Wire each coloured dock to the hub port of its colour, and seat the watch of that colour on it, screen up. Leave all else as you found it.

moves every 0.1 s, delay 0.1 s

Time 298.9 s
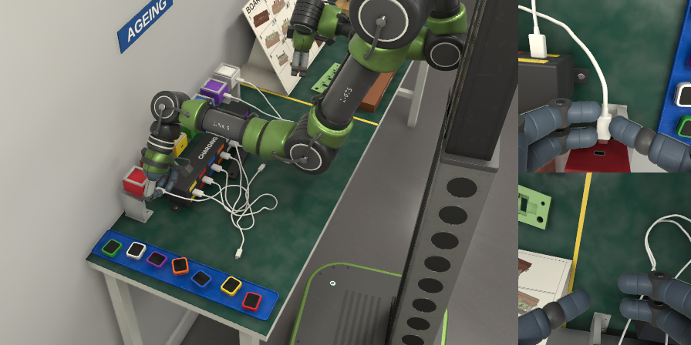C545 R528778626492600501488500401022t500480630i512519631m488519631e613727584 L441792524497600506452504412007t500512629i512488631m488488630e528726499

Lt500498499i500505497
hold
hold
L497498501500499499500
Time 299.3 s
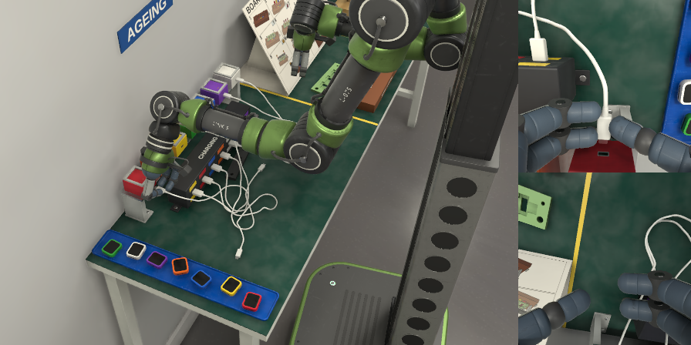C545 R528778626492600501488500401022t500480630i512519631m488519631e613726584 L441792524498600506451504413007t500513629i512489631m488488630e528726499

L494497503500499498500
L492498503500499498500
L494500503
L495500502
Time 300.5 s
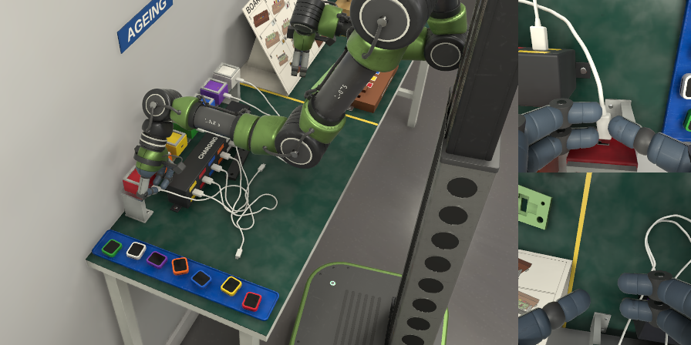C545 R528778626492600501488500401022t500480630i512519631m488519631e613727584 L438792526500600505452505412006t500512629i512489630m488489630e524725501

L494498502502502500500t500494497i500507497m500505498
L491497503503503499500i500507496
L489496503503505499500i500508496m500505498
L486496504504505499500
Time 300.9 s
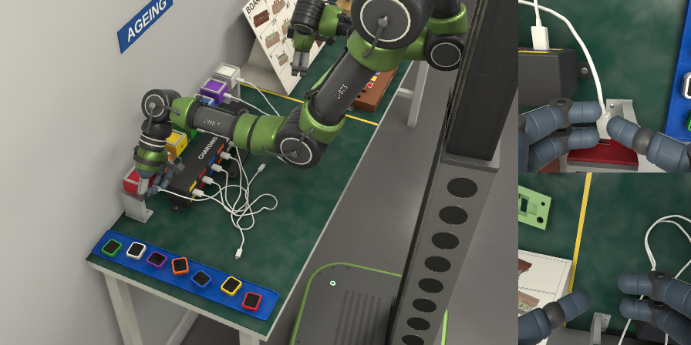C545 R528777626492600501488500401022t500480630i512519631m488519631e613727584 L438792526502600507450507414004t500510629i512489631m488489630e523724501

L484495505504505499500t500494496i500507496
L483495505504504500500
hold
hold
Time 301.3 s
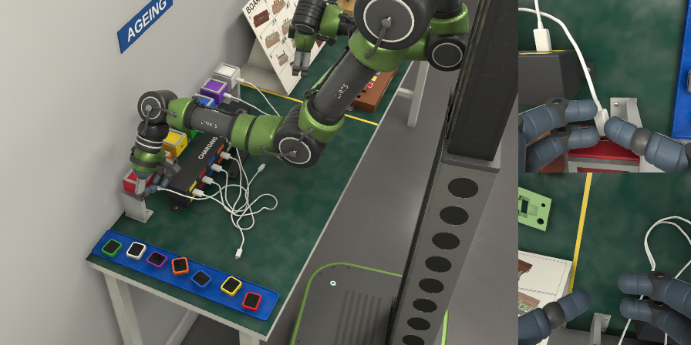C545 R528777626492600501488500401022t500480630i512519631m488519631e613727584 L437792526505599511446512417005t500508627i512484633m488489631e521724500

hold
L488495504500500501500
L493496502498499501500t500497498
L499497500496498501500t500497499i500511495
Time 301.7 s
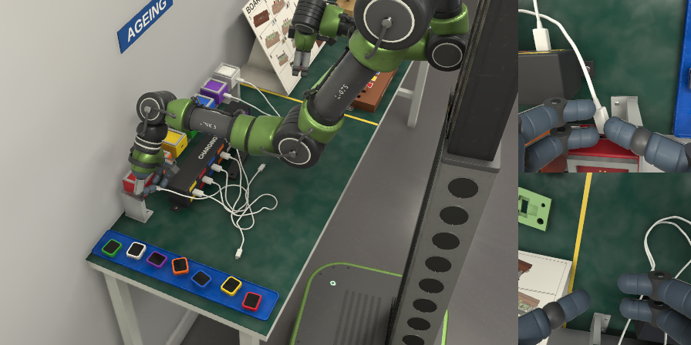C545 R528777626492600501488500401022t500480630i512519631m488519631e613727584 L437791526505599511445512417005t500508627i512484633m488489631e521724500

L505497497496495503500t500498499m500504498
L510498493497492505500i500510495
L514501486498486507500i500508496
L518504480499481508500t500499500i500505497m500503498
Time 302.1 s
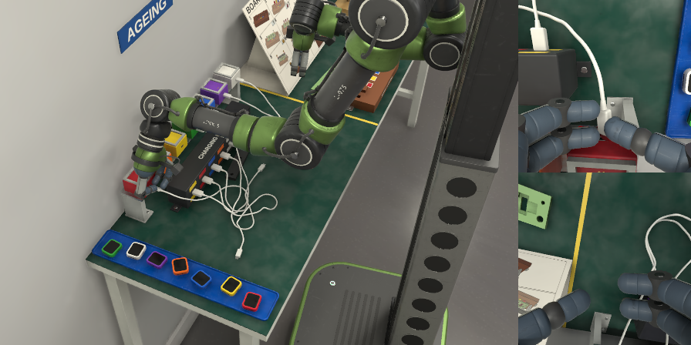C545 R527778627492600501488500401022t500480630i512519631m488519631e612727584 L439792524498600507454505411003t500508627i512488633m488489631e526726499

L520509476500478508500i500504497
L519513475500476507500
L517519476498476505500
L516522478497476503500
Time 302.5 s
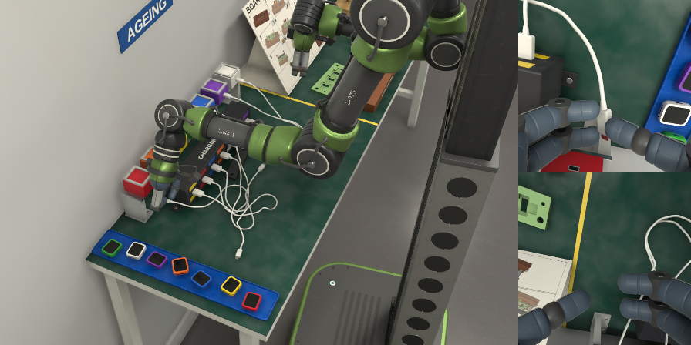C545 R528777626492600501488500401022t500480630i512519631m488519631e613726584 L445796516489599504479502402004t500509628i512487633m488489631e533728496

L516525481497476500500
L515526482499476498500
L514525484500476496500
L513524486500476495500
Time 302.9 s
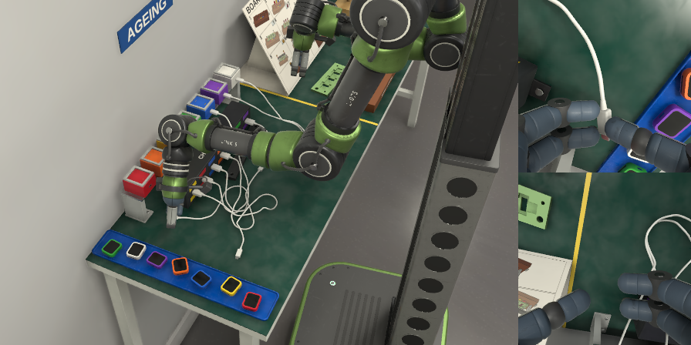C545 R527778626492600501488500401022t500480630i512519631m488519631e613727584 L449804510490599500504500400004t500509628i512487633m488489631e532728495

L512522488501476494500
L510520490501476494500
L509517491500476494500
L507514493499476495500i500503498
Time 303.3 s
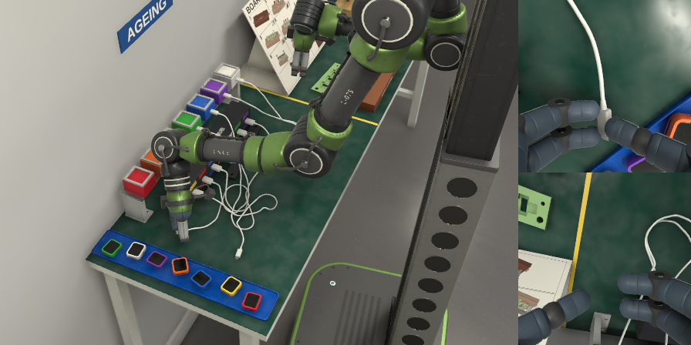C545 R528778626492600501488500401022t500480630i512519631m488519631e613727584 L453811507496600499531500405004t500509628i512487633m488489631e526726496

L507511495499477496500
L506509496499478496500
L504507498499480497500
L503506498500482498500i500503499m500502499
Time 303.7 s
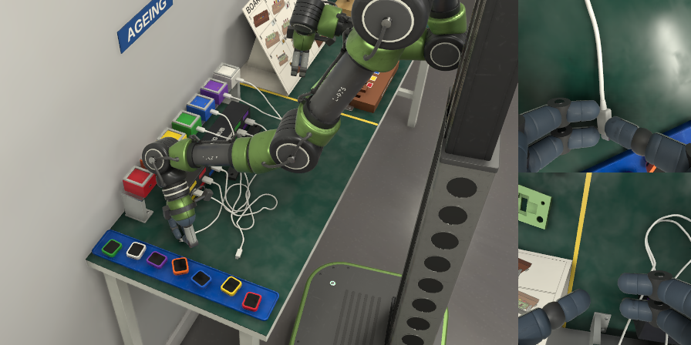C545 R528778626492600501488500401022t500480630i512519631m488519631e613726584 L455815505502600497557497418004t500509628i512487633m488489631e519723497

L501503499500487500500t500499500i500501500m500501500
L502502499t500501500i500499500m500499500
Lt500503500i500497500m500498499
Lt500504500i500496500m500496499
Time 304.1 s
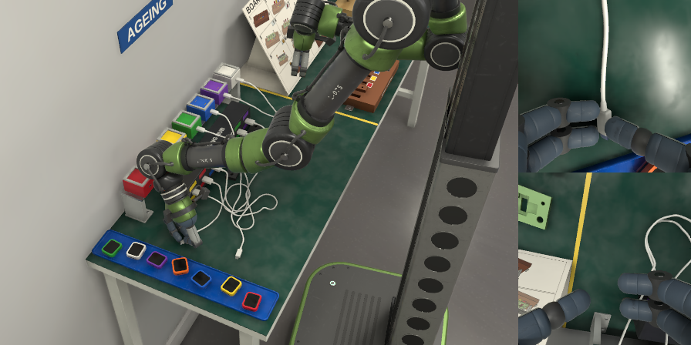C545 R528778626492600501488500401022t500480630i512519631m488519631e613726584 L455816505502600497564497423005t500510628i512487632m488488631e517722497

Lt500505501i500495501m500495500
Lt500510501i500491499m500491500
Lt500509501i500493499m500493500
Lt500507501i500496499
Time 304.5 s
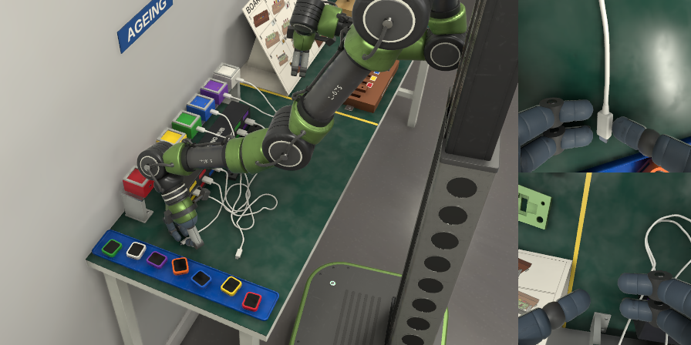C545 R528778626492600501488500401022t500480630i512519631m488519631e613727584 L455816505502600497564497423022t500518629i512479632m488481631e517722497

Li500500499
hold
hold
Lt500501500
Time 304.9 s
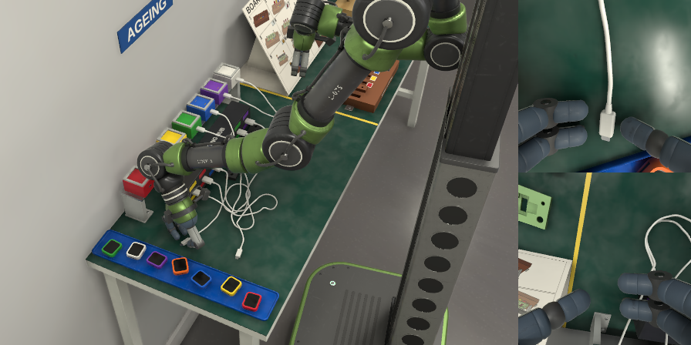C545 R528778626492600501488500401022t500480630i512519631m488519631e613726584 L455816505502600497564497423026t500521629i512479631m488479631e517722497

hold
hold
hold
hold
